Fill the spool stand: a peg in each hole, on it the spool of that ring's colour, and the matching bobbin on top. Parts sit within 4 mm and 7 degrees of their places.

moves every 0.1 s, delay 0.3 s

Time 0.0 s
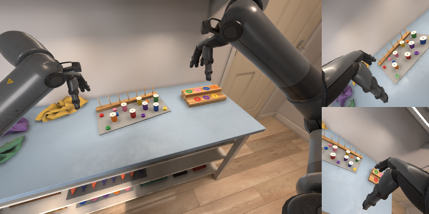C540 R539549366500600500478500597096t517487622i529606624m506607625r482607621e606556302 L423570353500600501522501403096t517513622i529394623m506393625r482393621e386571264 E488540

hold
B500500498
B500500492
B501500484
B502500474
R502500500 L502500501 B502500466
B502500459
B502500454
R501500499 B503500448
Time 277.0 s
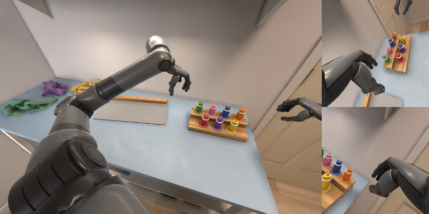C540 R632591352481586547506453588022t517527623i525566625m506566625r486567621e611584227 L522579379500600502416501446064t517493624i527414625m506413625r487460567e428572332 E541540

done
